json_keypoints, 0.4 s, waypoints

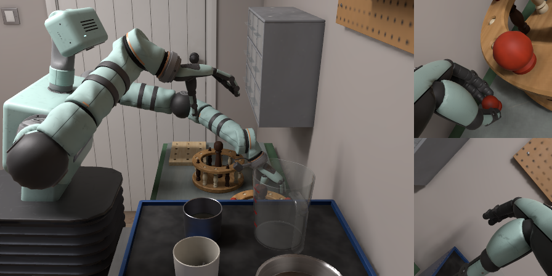R 496 -237 443, 42 8 -90, 89 17 43, 81, tips 13 -10 103, 18 89 104, 3 90 105. L 681 4 49, 0 0 -100, -94 33 0, 16, tips 13 -24 104, 20 -53 105, 5 -52 105. Base. Camera 484 -1071 710, -1 92 -39, 100 1 0
{"right": {"points": [445.3, -246.8, 551.4, 451.6, -245.3, 421.4, 540.7, -228.0, 464.9], "thumb": [12.6, -10.4, 103.3], "index": [17.8, 89.0, 104.3], "middle": [3.4, 89.7, 105.3]}, "left": {"points": [681.0, 4.0, 169.5, 664.1, 10.2, 49.5, 698.0, -1.6, 49.5], "thumb": [13.4, -24.1, 104.4], "index": [19.6, -53.0, 104.9], "middle": [5.3, -52.2, 105.2]}, "base": [0.0, 0.0, 0.000]}

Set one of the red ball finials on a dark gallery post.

{"right": {"points": [444.8, -245.6, 552.0, 451.3, -244.5, 422.1, 540.4, -227.3, 465.6], "thumb": [12.6, -10.3, 103.3]}, "left": {"points": [644.6, 80.1, 212.2, 634.5, 83.8, 92.2, 654.5, 76.7, 92.2], "thumb": [13.4, -34.5, 101.4], "index": [18.9, -48.7, 103.7], "middle": [5.2, -46.8, 103.3]}, "base": [-0.1, 0.0, 0.000]}
